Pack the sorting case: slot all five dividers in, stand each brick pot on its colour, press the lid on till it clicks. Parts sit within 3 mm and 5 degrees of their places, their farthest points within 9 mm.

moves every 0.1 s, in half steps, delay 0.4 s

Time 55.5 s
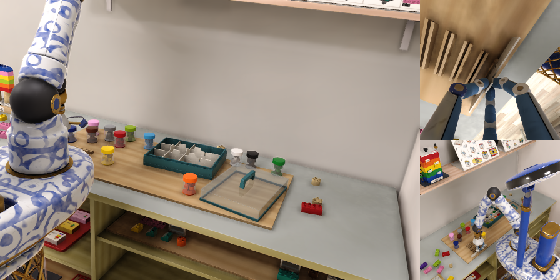C521 R381643557501600500464500407005t500489647i509506647m492506647e404507530

Rt500515492i484490488m519489488
Rt500520488i479487481m526485481
R500494500i479487482
R500482500
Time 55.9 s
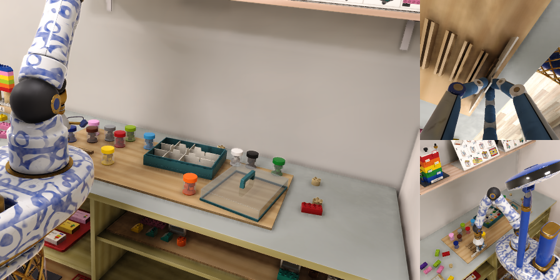C521 R381643557501600500464500407003t500488647i505504647m491505647e404507530

R500460500m522487483
R500438500
R509418501500502500500
R523412505500508500500
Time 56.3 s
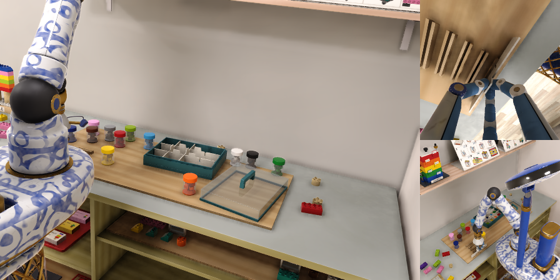C521 R381641557501600500464500407000t500490646i505503646m494503645e404506529

R554440510500520500500
R587476515497530499500
R606496520497536499500
R608500521498538501500
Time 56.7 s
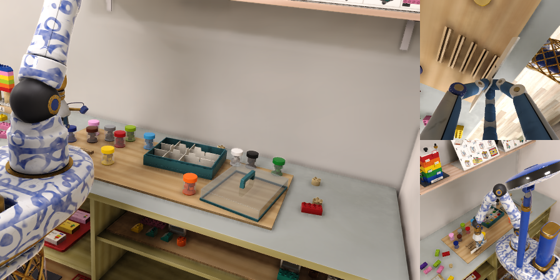C521 R383625558501600500461501408000t500490646i505503646m494504645e409498516

R607500519499536498500
R607502519499536498500
R607500519499536498500
R606500520499538498500
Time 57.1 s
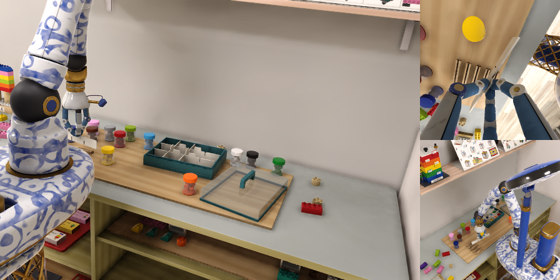C521 R403622561500600499440499420000t500490646i505503646m494504645e417497512

R606500520499538498500
R607500519499536498500
R607500519499536498500
R607500517499538498500
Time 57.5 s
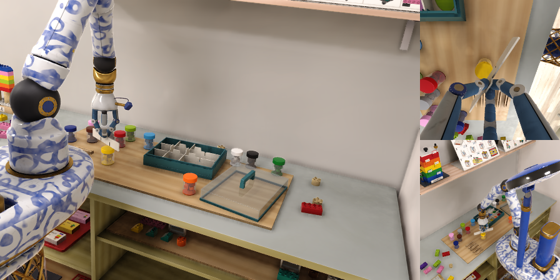C521 R426622565500600498421499438000t500490646i505503646m494504645e426499512

R607500519499538498500
R607500519499536498500e533528517
R606500520499536498500
R606500520499536496500
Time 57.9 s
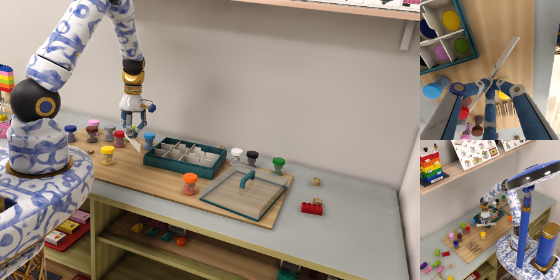C521 R448622569500600497407499462000t500490646i505503646m494504645e434504514

R609500519499536496500
R607500519501536497500
R607502517501538497500
R607502517499538498500
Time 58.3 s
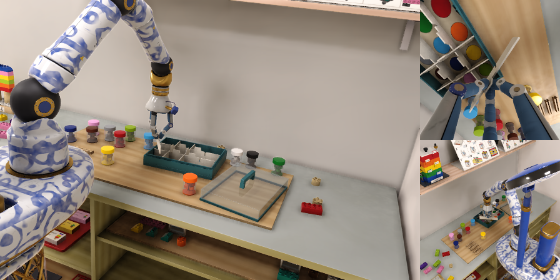C521 R471622573500600496401499488000t500490646i505503646m494504645e442511517

R601502519499534498500
R590506517499530498500
R558516510501520497500
R527526504501510497500
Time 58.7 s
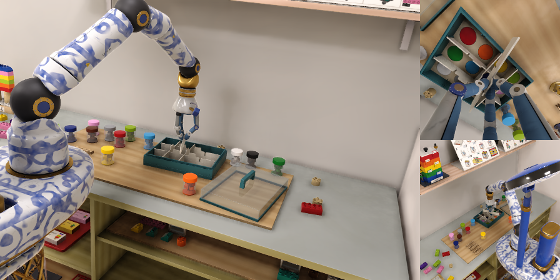C521 R494622577499600496401500515000t500490646i505503646m494504645e452522521

R507520502
hold
hold
hold
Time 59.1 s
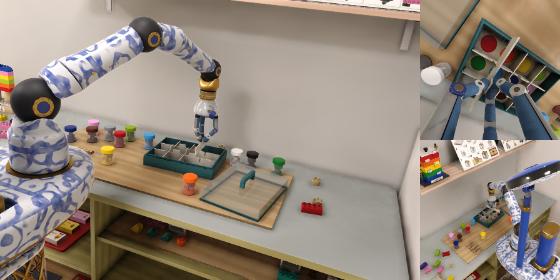C521 R507626579499600495405500530000t500490646i505503646m494504645e458533525

hold
R497508499
R496516499501502497500
R497514499
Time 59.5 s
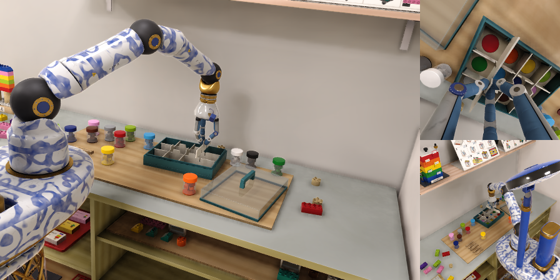C521 R507627579500600496405501530000t500490646i505503646m494504645e458533525

R500508500
R500508500498500501500
R500508500
R501508502
R501506502502500499500
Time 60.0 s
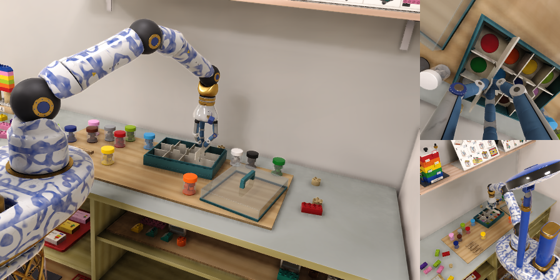C521 R506629579501600496405502531000t500490646i505503646m494504645e458533525

R500506500504500499500
R499506498506500498500
R499510498506500498500
R499510498506500498500
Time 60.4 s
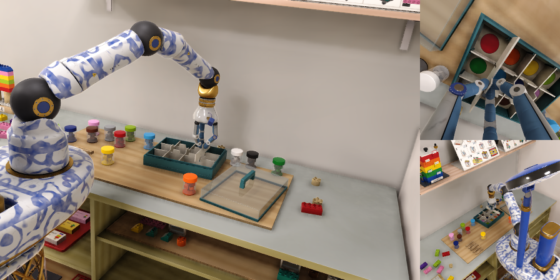C521 R506631579500600495405502531000t500490646i505503646m494504645e458535526

R497508499
Rt500518490
hold
hold
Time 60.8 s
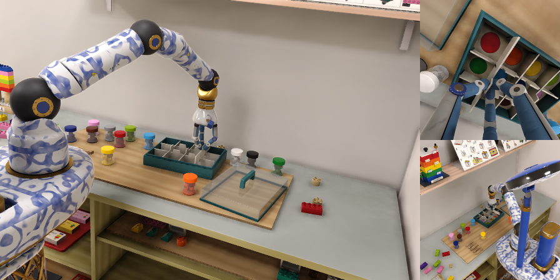C521 R506633579502600499405502531000t500490646i505503646m494504645e458533524

R499512498
R499520498
R499524498
R500524500
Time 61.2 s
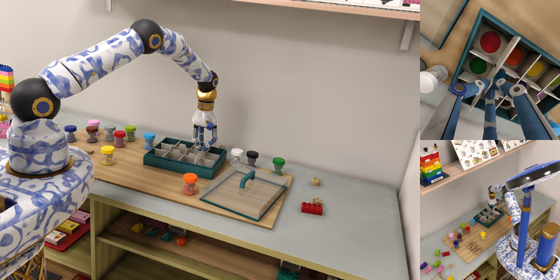C521 R506633579502600500405502531000t500490646i505503646m494504645e458533524

R499524498
R499524498t500514492i484490488m517490488
R499512498t500505498i494496497m506496497
R498502501t500499500i501500500m499500500
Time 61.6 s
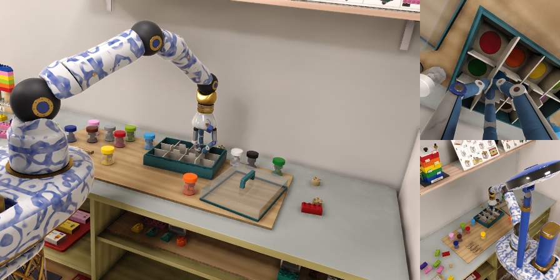C521 R506636579502600500405502531000t500490646i505503645m494504645e459535525

R498500501t500499500i501500500m499500500
R498500501t500498500i501501500m498501500
R498498501t500498499i501501499
Rt500495500i506503500m494503500
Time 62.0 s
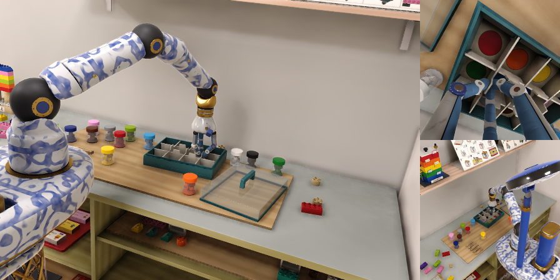C521 R506639579502600500405502531000t500490646i505504646m494504646e459536525

Rt500494500i508504500m492504500
Ri510505501m491505500
Rt500499500i511505502m490505502
R500498500i512505503m489504503
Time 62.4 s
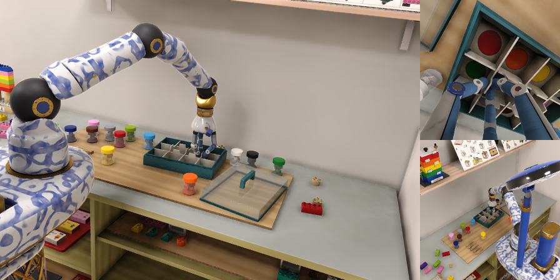C521 R506639579502600500405502531005t500486646i507505646m492505646e459536525

R500486500i512504503m489504503
R500470500i510504503m491503503
R500454500i505502502
R494444500t500495500i502501500m498501500
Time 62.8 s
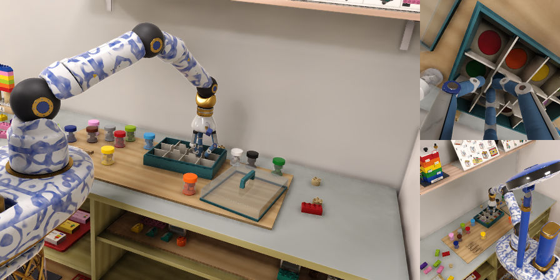C521 R506638579502600500405502531014t500481646i511508644m489508644e459535525

R468452506t500490500i504503499m496503499
R440464516t500485500i508505499m492505499
R415480522t500484500i511507499m489507499
R401492524t500489500
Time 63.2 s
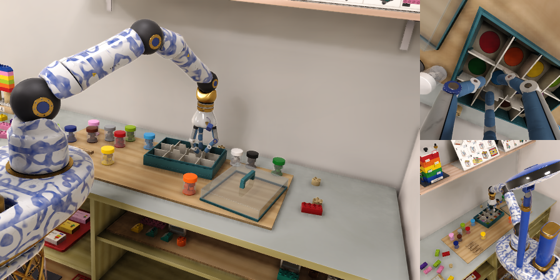C521 R506631579502600500405502531028t500482646i521512648m479511648e457531523

R395498526499502503500m495503500
R393498527
R395498526
R394500524
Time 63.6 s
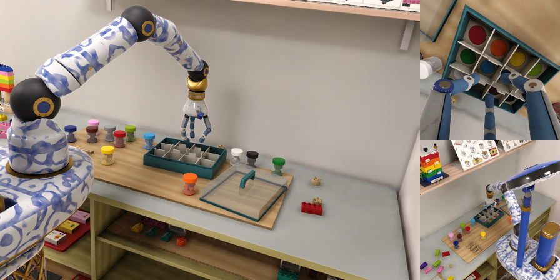C521 R492625582502600500405502531051t500466647i529516646m471516646e449522524

R393500527500502500500
R393500527
R393498527501502502500
R395500526
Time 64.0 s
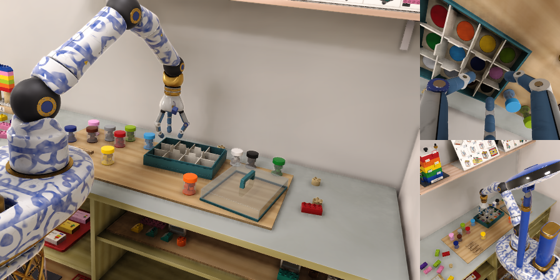C521 R470625588502600500405502532059t500462647i533519646m468518646e439516527

R393500527
R393498527
R393498527499502503500
R395500526
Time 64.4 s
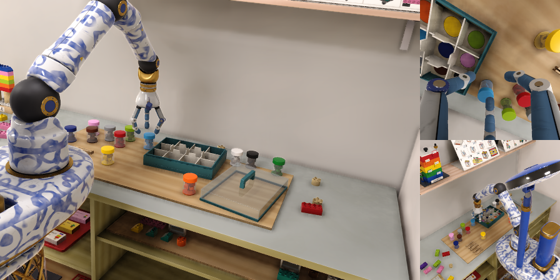C521 R447625594501600500406501534059t500462647i533519646m468518646e428514531

R395502526
R393500527500502500500
R393498527
R395500526
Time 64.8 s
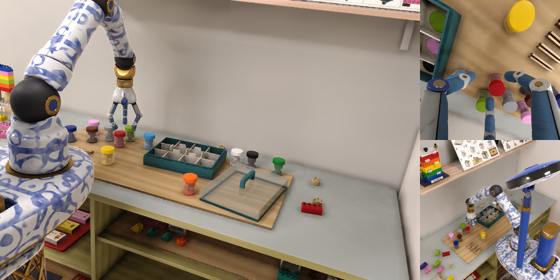C521 R425625599501600500406501534059t500462647i533519646m468518646e418514535

R395500526
R395502526501502502500
R401508524
R415518522e448530521
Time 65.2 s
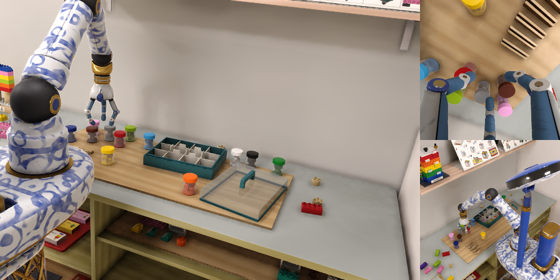C521 R402625605501600499406501535059t500462647i533519646m468518646e407517539

R444526514
R471530508
R492522503
hold
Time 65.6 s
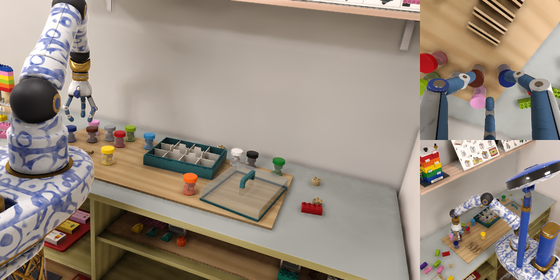C521 R381626610500600499407501536059t500462647i533519646m468518646e396522544

R500500500
hold
R500500500
R497510497
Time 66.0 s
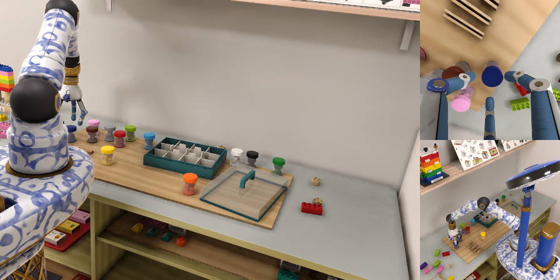C521 R375631612500600500407500536059t500462647i533519646m468518646e394525546

R494522494
R494528494
R497526497
R500518500
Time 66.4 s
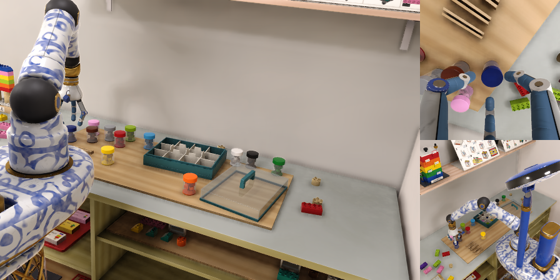C521 R374632612500600500407500536059t500462647i533519646m468518646e394526546

R500512500
hold
hold
Rt500503500i498499500m502499500
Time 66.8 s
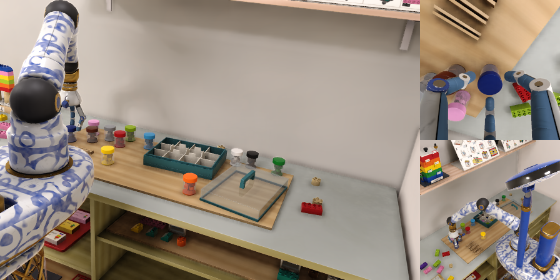C521 R374637611500600500407500536059t500462647i533519646m468518646e393528547

Rt500508500i493496500m507496500
Rt500502500i499499500m501500500
Rt500506498i492495498m509495498
Rt500502500i499500500m502499500
Rt500504500i497498500m504498500
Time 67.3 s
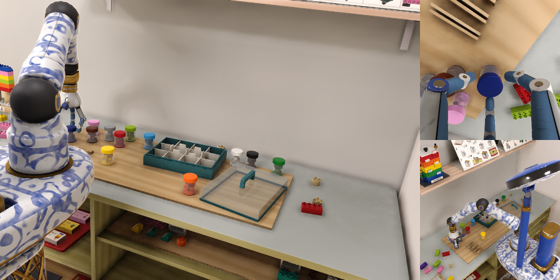C521 R374638611500600500407500536057t500464647i532518646m468518646e393528547

Ri498499501m502499501
Rt500503501
Rt500501500i500500501m501500500
Rt500509497i489494496m511493495
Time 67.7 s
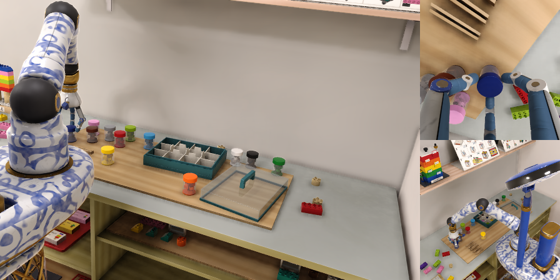C521 R374638611500600500407500536045t500469646i527515645m474515646e393528547

R500498500t500517493i479488490m521488490
R500482500t500518492i477487488m522487488
R502460499t500516493i479488490m520488490
R504434499t500515494i480489491m519489491
R510418499
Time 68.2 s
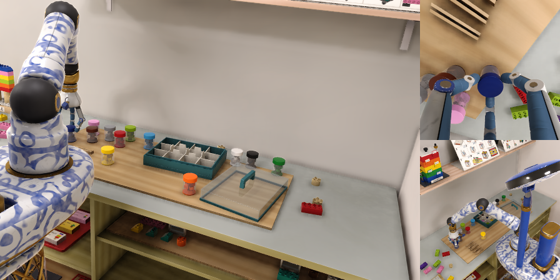C521 R374637611500600500407500536041t500472646i525515646m476514646e393528547

R534420493i480488491
R563434486
R588460479
R600484477
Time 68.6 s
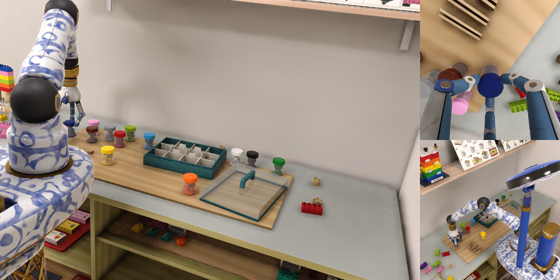C521 R374627611500600500407500536039t500473646i525514646m477513646e394522543

R604498476
R606502476
R606502476
R606500476
